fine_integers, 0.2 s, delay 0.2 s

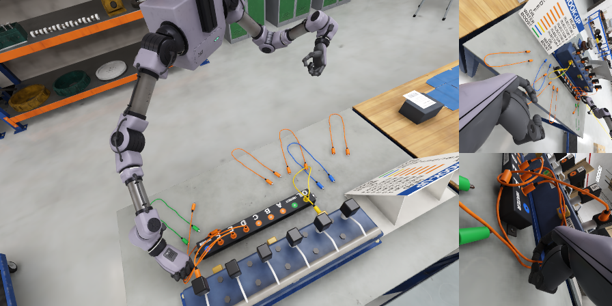R 387 -756 15, 27 -38 -89, 94 30 16, 0, tips 16 38 108, 21 51 109, 5 44 69, -11 40 61, -27 38 55. L 454 201 273, -48 -86 -19, -68 23 70, 12, tips 15 -27 108, 23 -66 109, 5 -43 74, -11 -40 66, -27 -37 59. Base. Camera 699 -724 893, -40 46 -79, 85 52 -13
38681,-75576,1494,16221,21314,-1943,0,1603,3816,10815,2118,5074,10946,500,4370,6859,-1143,4019,6071,-2718,3785,5489,45431,20127,27343,14070,-10588,1922,1225,1545,-2739,10840,2262,-6597,10934,500,-4332,7413,-1132,-4024,6587,-2698,-3732,5945,0,0,0

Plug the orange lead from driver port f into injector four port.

36186,-77956,3901,16350,21673,-2302,0,1676,4667,10402,2020,4228,10441,500,4374,6374,-1152,4172,5674,-2721,3894,5234,45420,20100,27339,14065,-10585,1922,1210,1551,-2753,10840,2224,-6596,10936,500,-4338,7344,-1144,-4042,6550,-2722,-3725,5950,1,-1,-2
